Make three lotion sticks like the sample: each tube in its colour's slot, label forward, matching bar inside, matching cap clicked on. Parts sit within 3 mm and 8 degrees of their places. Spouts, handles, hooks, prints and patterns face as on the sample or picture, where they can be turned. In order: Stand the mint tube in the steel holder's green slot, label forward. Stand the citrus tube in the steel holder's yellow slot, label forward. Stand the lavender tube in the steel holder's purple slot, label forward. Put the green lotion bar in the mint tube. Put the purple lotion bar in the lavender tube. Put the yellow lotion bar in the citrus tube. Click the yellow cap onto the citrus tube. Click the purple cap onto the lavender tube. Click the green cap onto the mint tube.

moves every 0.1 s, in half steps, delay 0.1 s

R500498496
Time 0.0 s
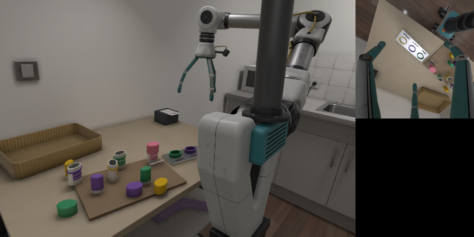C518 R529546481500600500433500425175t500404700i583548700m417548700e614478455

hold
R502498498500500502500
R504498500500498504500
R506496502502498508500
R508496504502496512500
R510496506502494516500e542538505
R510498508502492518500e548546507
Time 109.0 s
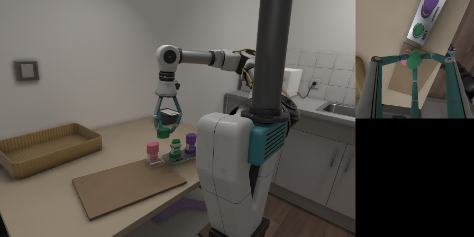C518 R496583462499600499551500414039t500475698i522513699m477514699e583516488

R559524567
R539524543502494500500
R522518520
R510510506502498498500t500517496m521484492
R504502500
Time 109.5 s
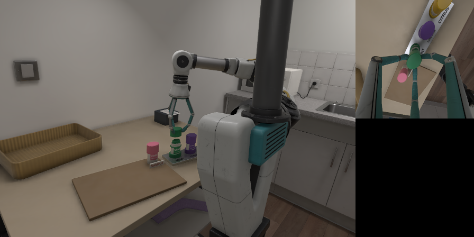C518 R506587474499600500555500416039t500475698i522513699m477514699e593522488

hold
hold
Rt500518495i480485492m522486492
R500500498
R500508496
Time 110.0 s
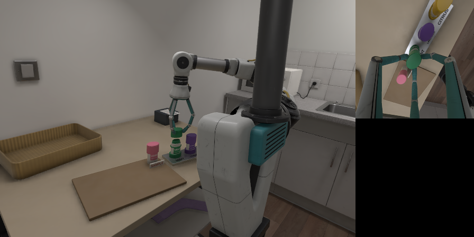C518 R506588474500600500554500416040t500474699i522513699m477513698e593522488

R500522496
R500532496e506508500
R500538498
R500534498
R502530496
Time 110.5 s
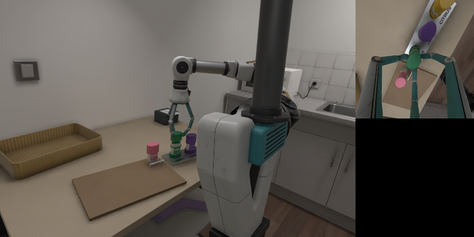C518 R506594474500600500554500416039t500474699i522513699m477513698e593523488

R500526496
R500526496
R500526496
R500526498
R500524498
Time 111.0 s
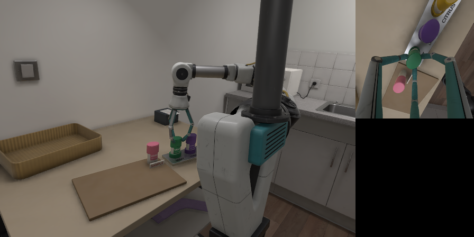C518 R506599474500600500554500416039t500474699i522513699m477513698e593525489

R500526498
hold
Ri478488493m522487493
hold
hold
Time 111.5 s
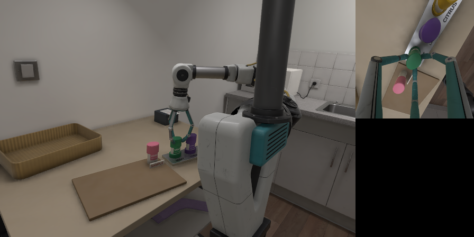C518 R506599474499600501554501416039t500474698i522513698m478514698e593525489

R502524500t500525492i469482488m530482489
R502528498t500527491i467481487m532480487
R502528498
R502528498i467480487m532479487
hold
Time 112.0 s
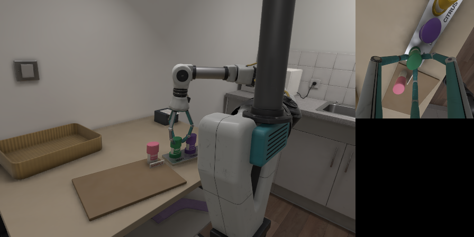C518 R506600474499600501554501416038t500475697i522514698m478515697e593526489

hold
R502508498t500513497i483490495m517489495
R502490498t500500501i500500501m500500501
R502488498t500499500i501500500m499500500
R502488498t500499500i501501500m499501500
R502482496t500499499i501501499m499500499
R500468496t500498500i502501500m499501500
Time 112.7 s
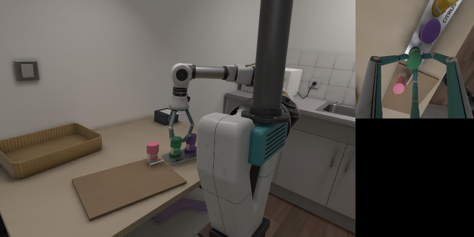C518 R506599474500600500554500416044t500473698i524515698m476516698e593525489

R500444496t500498500m499501500
R500420496e506474494
R500402496t500498500i502501500m498500500e502466492
R500396496t500497501i503501501m497500501e502464492
R500412496t500496501m497500501
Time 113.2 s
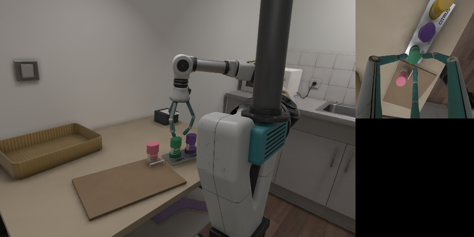C518 R506586474500600501554501416049t500470698i527516698m474517698e593520488

R500436496t500497501m497500501
R500462496t500498501i501500501
hold
hold
hold
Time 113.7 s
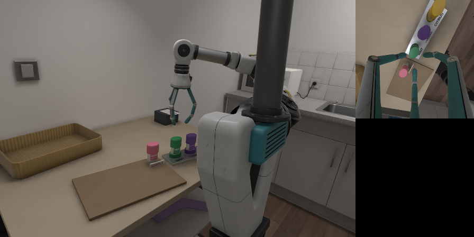C518 R506576474500600500554500416055t500466699i529517700m471517699e592517487

hold
hold
hold
hold
hold
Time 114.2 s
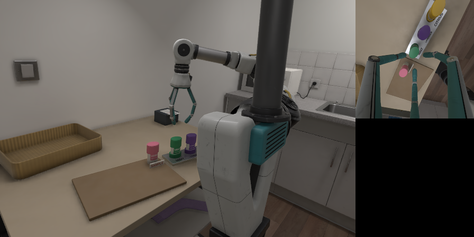C518 R506576474500600500554500416055t500466699i529517700m471517699e592517487

hold
hold
hold
hold
hold
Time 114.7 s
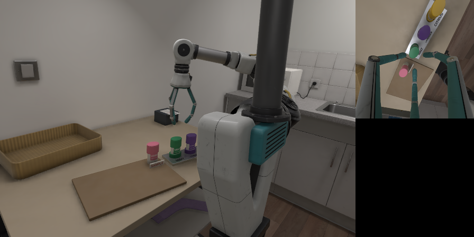C518 R506576474500600500554500416055t500466699i529517700m471517699e592517487

done
